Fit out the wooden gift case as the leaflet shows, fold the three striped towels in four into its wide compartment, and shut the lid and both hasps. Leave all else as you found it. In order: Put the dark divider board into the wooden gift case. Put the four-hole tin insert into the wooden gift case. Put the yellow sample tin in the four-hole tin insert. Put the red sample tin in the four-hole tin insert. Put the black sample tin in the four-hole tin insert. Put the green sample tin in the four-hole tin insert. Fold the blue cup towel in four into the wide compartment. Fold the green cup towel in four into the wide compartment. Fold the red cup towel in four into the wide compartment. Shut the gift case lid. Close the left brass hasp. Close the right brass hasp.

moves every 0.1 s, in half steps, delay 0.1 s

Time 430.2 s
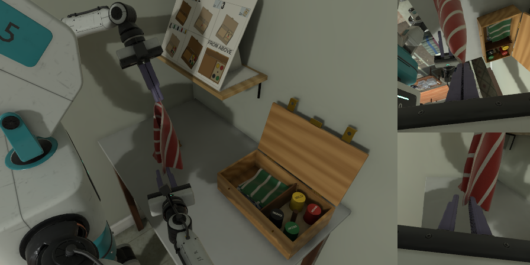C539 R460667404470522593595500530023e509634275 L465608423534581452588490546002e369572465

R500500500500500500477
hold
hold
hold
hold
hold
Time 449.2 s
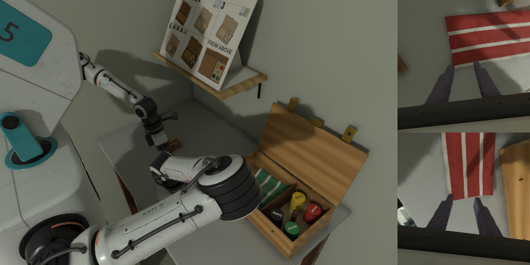C539 R490689378526596509596473512046e509584320 L463690429523596486536478409046e385599473

R517490521501528512500 L505494484512498497500
R517488521503528512500 L505494484512498499500
R517488521503530512500 L505492484512500499500
R517486521501530512500 L507492486512500499500
R518486523501530512500 L507492486512498497500
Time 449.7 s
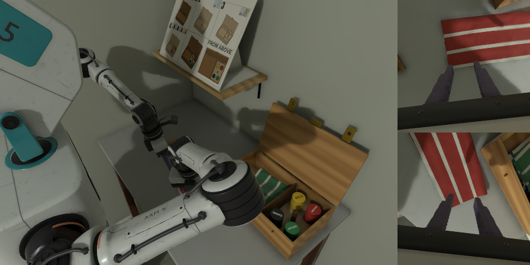C539 R494686384516599504598485484046e510586319 L465688425525597498537488408046e392595470

R516488523503530512500 L507492486512498497500
R516488523503530512500 L505492484512498497500
R516490523501530512500 L505492482510500497500
R512494525501530510500 L509496481508500499500
R510498525501530508500 L511500479508498499500
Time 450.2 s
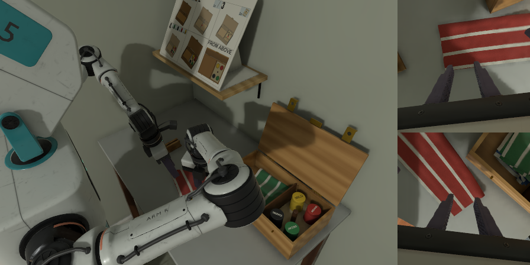C539 R499683391505600501590496456046e510589320 L467686421527596508538497408046e401591466

R506502528498530506500 L512502475
R500508530498530506500e490506533 L514504473502500500500
R498512532498530504500 L516508473e533498478
R498512530498532504500 L516510471
R498512530496532504500 L516508471
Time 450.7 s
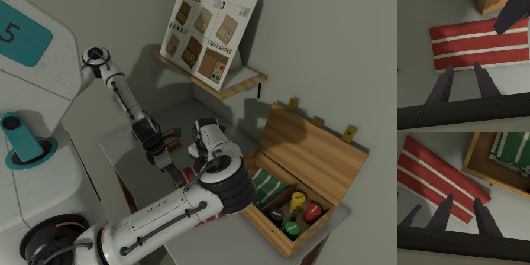C539 R499684399499600499573500432046e508591328 L471687414527596512539500408046e410591460

R498512532496532504500 L516508471
R498512532498532504500 L516508471
R498512530498530504500 L516508471
R498512526498528504500 L514506475
R498510524498524502500 L513506479
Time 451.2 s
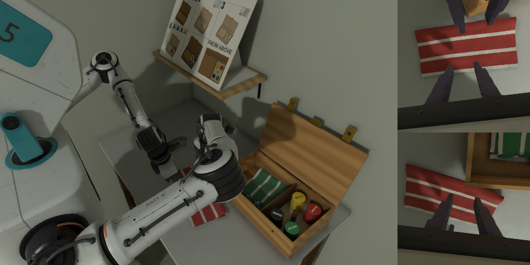C539 R498688407493600497549501413046e505596337 L475690405527596512539500408046e418593455

R497506518498516502500 L507504486
R499504510500510502500 L505502490
hold
hold
hold
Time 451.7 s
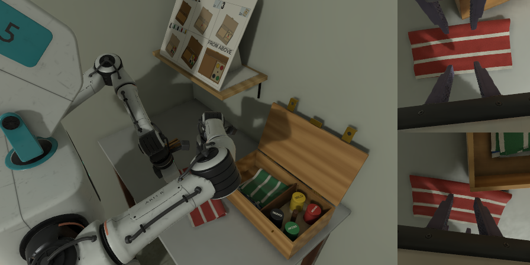C539 R498689410491600497539501408046e503598341 L477690403527596512539500408046e422594452

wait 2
R500504500 L500504500
R500508500 L500508500
R500514500 L500512500
R500520502 L502516500
R500526502 L502520500
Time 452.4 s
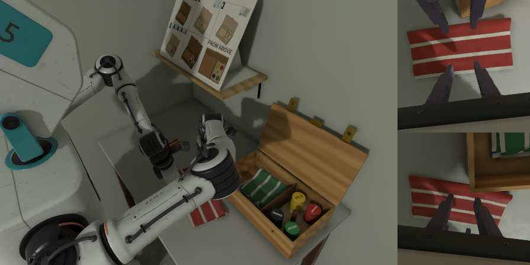C539 R498691410492600497539501408046e504599341 L477692403527596511539500408046e422595452

R502530500 L502524500e506508498
R502528500 L502524500e506508498
R500526500 L502522500e506514498
R500524502498500498500 L502520500e504512500
R500520502 L502518500e506510496
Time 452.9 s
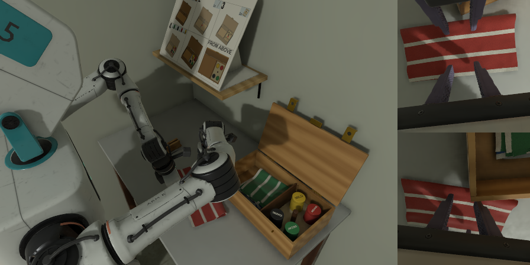C539 R498698411491600497539501408046e503604342 L478698403527596511539500408046e424599451

R500516500500502500500 L500514500
R502512498 L500512500
R502506500 L500508500
R500504500 L500504500
hold
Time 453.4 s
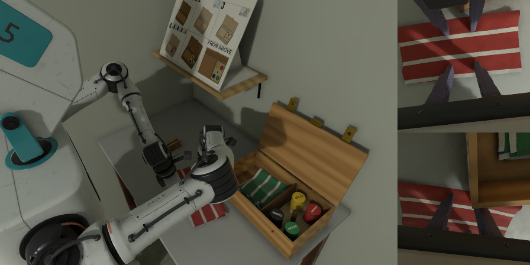C539 R498702411492600496538500408046e503606344 L478701403527596512539500408046e425601451

hold
R500502500500500500490 L500504500500500500490
R500504500500500500490 L500504500500500500490
R500504500500500500490 L500504500500500500490
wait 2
L500504500500500502503
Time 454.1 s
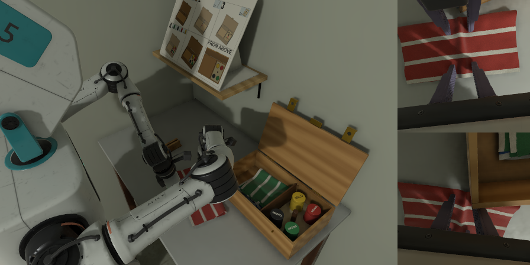C539 R498702411492600497538500408036e503606344 L478701403527595512539500408036e425601451

R500502500500498500494 L500506500500500502494
hold
hold
hold
hold
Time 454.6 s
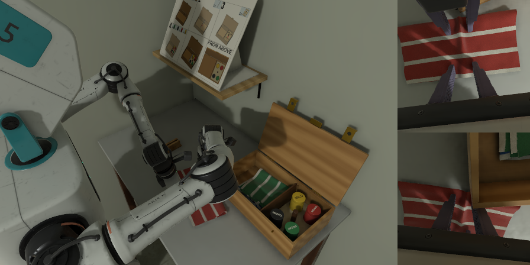C539 R498702411493600497539500408030e503606344 L478701402527596512539500408039e425601450

L498504502500500500500
R500502500500500502491 L498504502500500500492
hold
hold
hold
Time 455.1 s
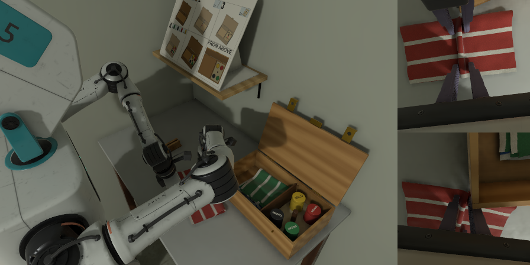C539 R498702411492600497539500408021e503606343 L478701402527596511539500408022e425601451

R500504500498502500493 L500504500500500500492
hold
R500502498500500500500
hold
R500504500500500500494 L498504500500500502494
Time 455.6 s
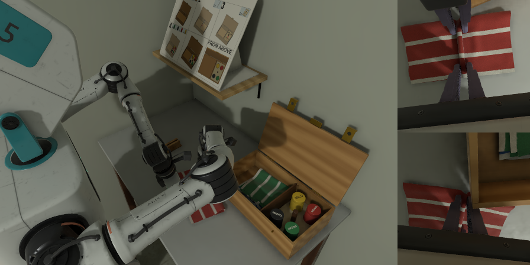C539 R498702411492600497538500408014e503606344 L478701402528595511539500408014e425601451

hold
hold
hold
L498504502500500500495
L498504502500500500495
hold
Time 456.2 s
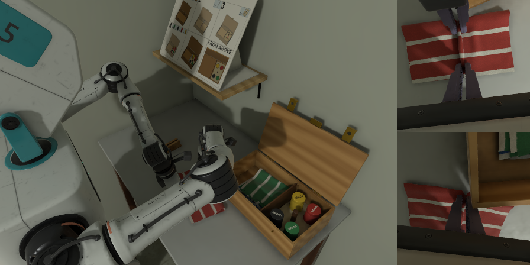C539 R498702411492600497538500408009e503606344 L478701402527595511538500408008e425601451

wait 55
R500498500 L498500500
R498492500 L498494500
R498482500 L498484500
R498472500 L496474498
R496466498 L496468496
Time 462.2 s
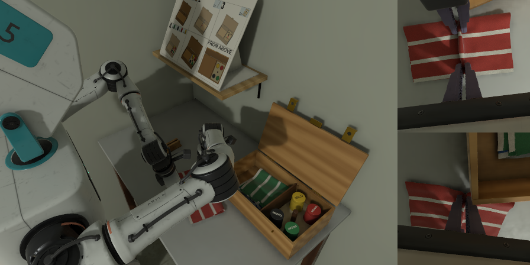C539 R498699411492600497538500408009e503605343 L477699402527596511539500408008e424600451

R494464498 L496466496
R494460498 L494462498
R494460498 L494460498e490472501
R496458496500502500500 L496460496500502500500e490470501
R496456494 L494460494e488472503
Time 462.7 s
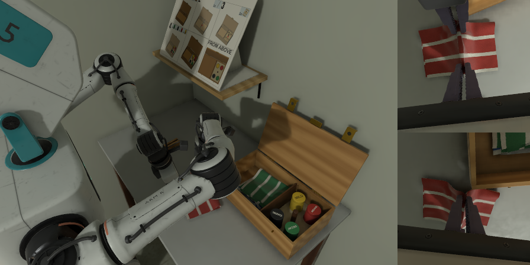C539 R496689410492600497538500408009e503598341 L476689402527596511538500408008e422593452

R495454492500504500500 L494456494500504502500
R495454492500506500500 L494454496500506502500
R497454490498506500500 L494454494500508500500
R499456488498508500500 L496456494500510500500
R503460484500514500500 L499462492500512500500
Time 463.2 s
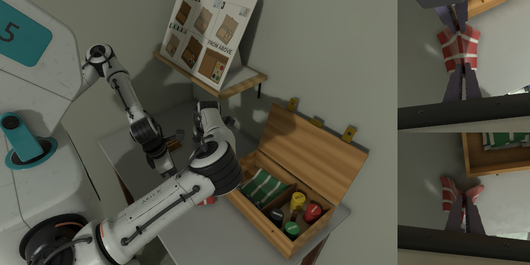C539 R495676408492600497534500406009e504591337 L474676400528596510533500406008e418586453

R509466479500518502500 L503466492500516500500
R512470473500524502500 L509470491500524502500
R516474469500528500500 L513474491500528502500
R520476467500530500500 L515478491500530500500e492494505
R520480467498530500500 L517478489500530500500
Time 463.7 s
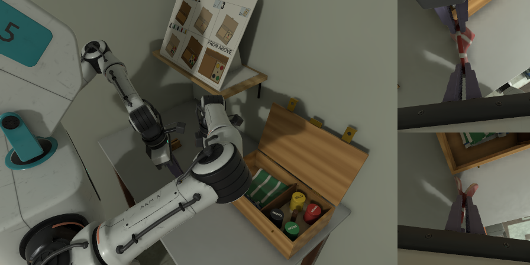C539 R499667401491600499513500401009e506584329 L477668398529596504512500401008e415584454

R518480467498530500500 L517478491500530500500
R520480467500532500500e501478462 L519480491500530500500
R520480467500532500500e499478460 L521480491500532500500
R518480465498530500500 L521482489500532500500
R518482467498530500500 L523484490500530500500
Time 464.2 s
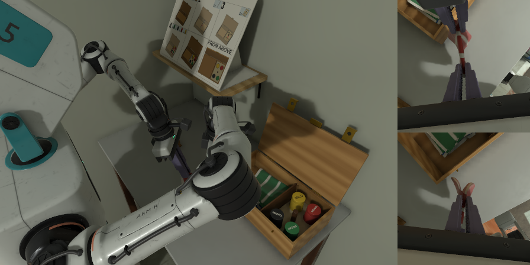C539 R504662391491600502482500402009e507579318 L482662395528596495482500402008e414584454

R518484467500530500500 L523484490500530500500
R518486467500530500500 L525484490500532500500
R518486469500530500500 L527486490500532500500
R518486471498532500500 L529488490500530500500e514510493
R518488471498532500500 L529488490500530498500e515506489
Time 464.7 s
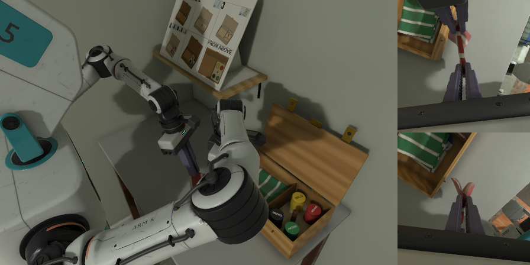C539 R509657382492600504454501411009e507575307 L489657392525596487454500411007e417587453

R516490469500530500500 L530490492500530498500e519510487
R516492471500530500500 L531492490500530500500e521514485
R518494473498530500500 L533494490500530500500e525514480
R516494473498530500500 L532496492500530500500
R514496475500526500500e500504472 L530496492500528500500
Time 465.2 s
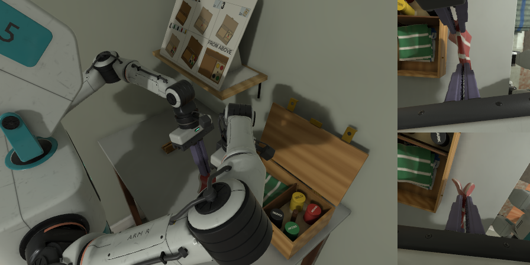C539 R514655375494600506430500429008e506573298 L498655390520596479430500428004e423591449

R513496479500522500500e506516474 L526496494500524498500
R509498483498516500500 L518498495500516498500
R505498492498510500500 L512498497500510500500
R504500496
R502500498500502500500
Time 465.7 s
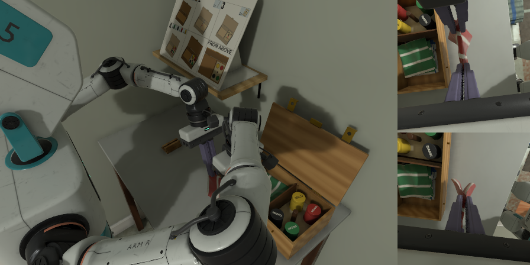C539 R516654371495600507419500441008e507575293 L503654388517596476419499441004e428594445

hold
hold
hold
hold
hold
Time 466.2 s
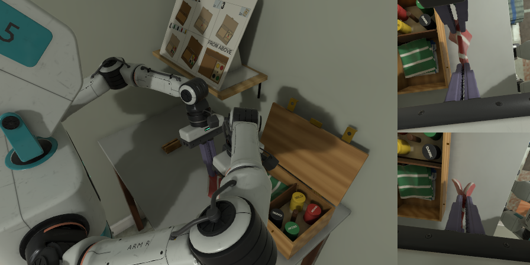C539 R516654370495600507419500441008e507575293 L503654388517596476419499441004e428594444

hold
hold
hold
R506502502 L504502504502500498500
R510504505502500498500 L509504507
R517508511502500496500 L517506513502500498500
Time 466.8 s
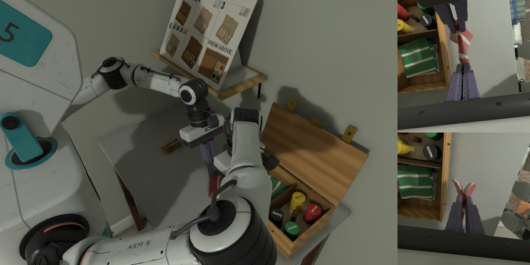C539 R517654371495600507419500441007e507575293 L504654389518596477419501441004e428594444

R523510517502500496495 L523508517504500496500
R530512522504500496500 L529512520504500494500
R534512524506500494500 L536514524506500494500
R538512526505500492500 L536512526505500492500
R538510526507500489500 L536510528505500492500e504500494
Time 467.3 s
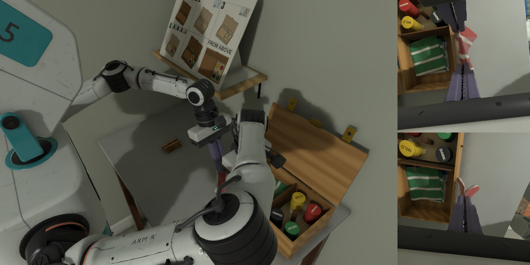C539 R525657376500599510419506441003e508577297 L512657394522596480419506441004e430596443

R536510528507500489500 L536510528507500491500
R538510526507500489500 L538508526507500489500
R538508526507500489500 L538508526507500489500
R538508528507500489500 L538508528507500489500
R536512526507500489500 L536512526507500489500
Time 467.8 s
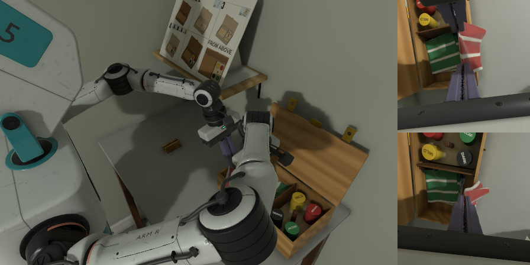C539 R535660384508598517420517442003e509579301 L522660402530594486420517442004e432597441

R536516524507500489500 L534516524507500489500
R532522522507500491500 L532522522507500489500
R529524520507500491500 L529526520505500490500
R527528518505500490500 L527528520505500492500
R527530518505500490500 L527528520507500491500
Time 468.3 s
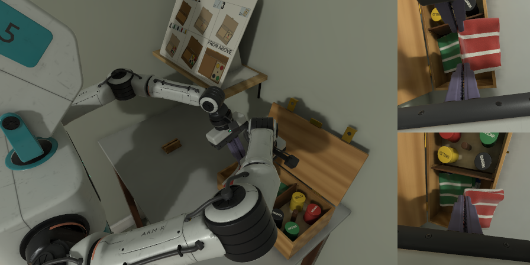C539 R544666390516596523422527443003e511583304 L531666408538592491422527444004e434601439

R527530518505500492500 L527532518505500492500e506514494
R527530518507500491500e510528505 L527532518505500492500e506512494
R527530518507500491500e510530505 L525528518505500492500
R525528518505500492500 L525528518505500492500
R523526517503500492500 L523526519505500492500
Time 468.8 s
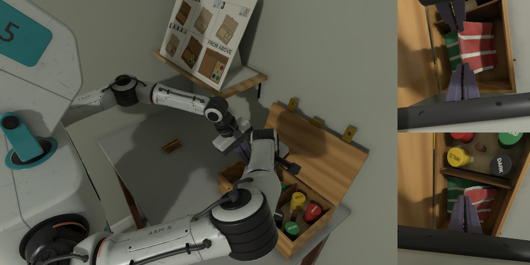C539 R551674395524593528424536445003e513589307 L538674414545589496424536446004e436606437

R523524517506500494500 L523524517506500494500
R523524517506500494500 L523524517504498494500
R523522515504500494500 L521524515504498494500
R519524513504500496500 L519524513504500496500
R517522511504500496500 L517522511504500496500
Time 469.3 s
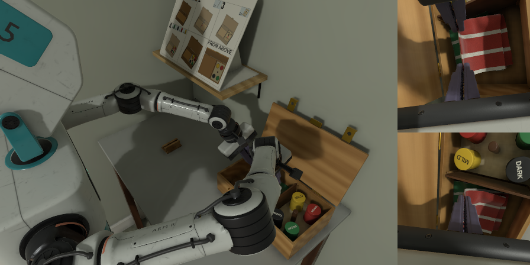C539 R557681400528591532427542446003e514594312 L544681418550587500427542447004e437611434

R513524507502500496500 L513524509
R511524507502500496500 L509522507502500498500
R508522505 L506522506502500498500
R506518504 L506518504502500498500
R502512502 L504512504
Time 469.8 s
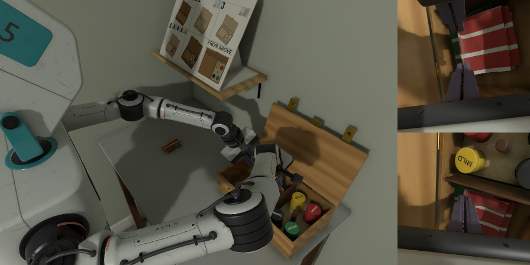C539 R560687402531589533428545447003e514598315 L547687420552586502428545448004e439616431

R502508502502500498500 L502508502
R502504500 L500504500
hold
hold
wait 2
R500500500500502500515 L500500500500500498515
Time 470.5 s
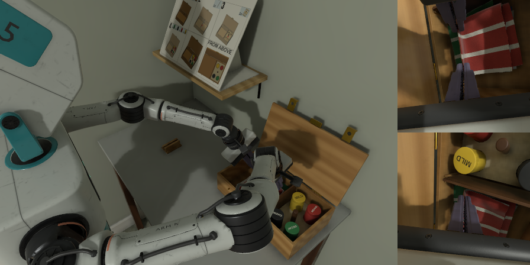C539 R561689402531589534428545447003e514599315 L547689420552585502428545448004e439618431

hold
R500500500500500500500
hold
hold
hold
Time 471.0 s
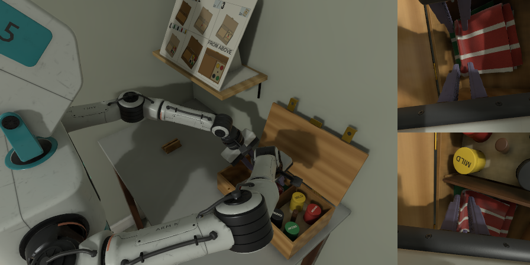C539 R561689402531589534428545448018e514599315 L547689420553585502428546448019e439618431

hold
hold
R502496502 L502498502
R504494504500500498503 L504494504502500500500
R504488504 L506488504
R506482504 L506482504
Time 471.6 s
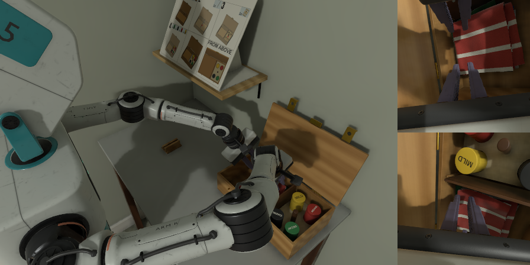C539 R561688402532589534428546448018e514599315 L548688421553585502428546448019e439618431

R506474502502500500500 L504474502500500498500
R504468500502500498500 L500468502
R500460496 L490464501
R498456494502500498509 L480464495
R500454494502500496500 L467466490496500502500e480464535
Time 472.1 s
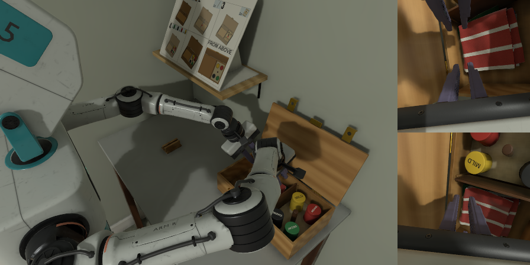C539 R562679402533588535429547448030e514596313 L547680421554584502429547448019e438614433

R500452494501502492500 L457470487494502504500e477462540
R502450496501502490500 L449472483492502507500e475468540
R502450498503502490500e497482480 L443474482490502507500e469472544
R504452496503502492500e499488480 L439478482490502507500
R506450498501502492510e495482486 L437480484490502507500
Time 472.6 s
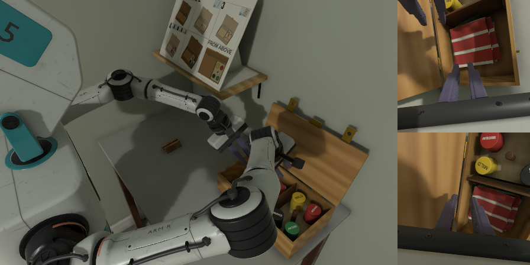C539 R562666401541584536432554451030e513589308 L534672417550586497426541446019e431604444

R506452500501502492500 L437482488488504507500
R506456502503502492500 L435486494486504507500
R508456503503502492500 L434490498486502507500
R506456506502502494500 L432492500486502507500
R506456506502502494500 L434492502486502507500
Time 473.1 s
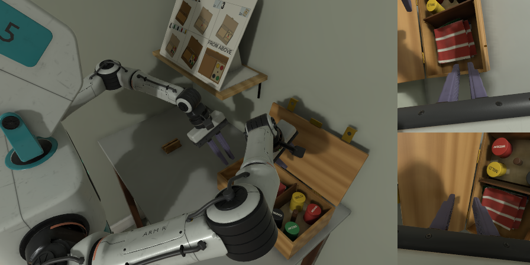C539 R564653401548579538436561453040e511584305 L516668415546588486423531444019e419601456

R508458505502500494500 L434492502487502509500e450498535
R508458505502500494500 L432492500487504509500e448498533
R508458503504502494500 L434492500486504507500e448502532
R506462504 L440492502488502507500
R506468504502500496500 L450494501490502507500
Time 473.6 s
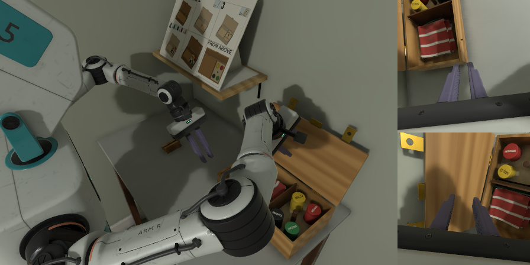C539 R566641403552576539438565456040e510580305 L497665415540588474421519442019e405601466

R506478502502500496500 L464496500492502505500
R502488502 L478498501494500502500
L490500499
R500498500 L498500500
L500500500
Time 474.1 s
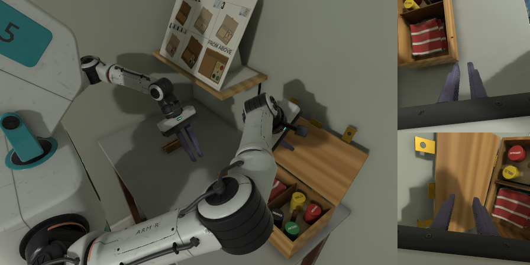C539 R567636403554575539440567456040e509578305 L490664415538587469420515442019e397602470

hold
R502500502
R506496506
R513490509
R521482517
R530474524
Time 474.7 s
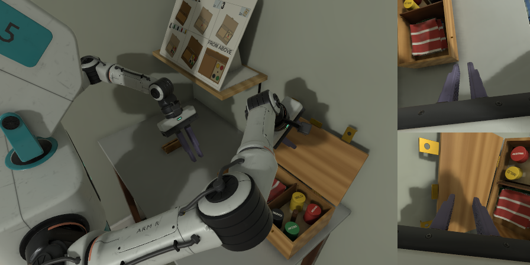C539 R569635404554575539440567456040e509579306 L490664415538587469420514442019e397602469

R536470528498500500500
R538470528
R534476526
R530484522
R523498517500500500500
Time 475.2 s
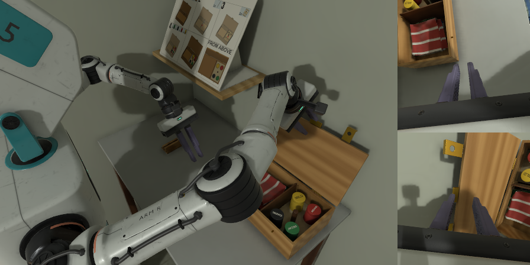C539 R578628412553575539439566455040e508581318 L490664415538587470420515442019e398602469

R517510513
R515516509
R513518509
R513518507
R511514507
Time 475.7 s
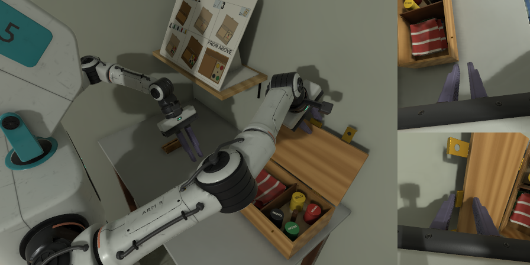C539 R582631415553576539439565455040e508585325 L490664415538587470420515442019e397602469

R508512505
R506508504
hold
hold
hold
R496500498
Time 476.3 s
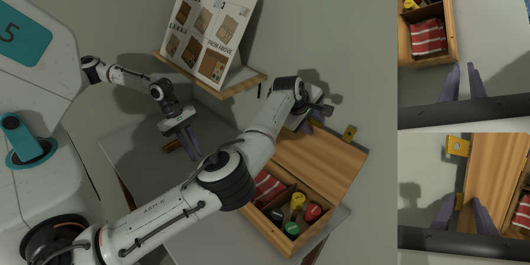C539 R584633416553575539439566455040e507587327 L490664415538587469420515442019e397602469

R492498495
R487498491
R483498487498502502500
R481500485
R479500483498500502500e500480476
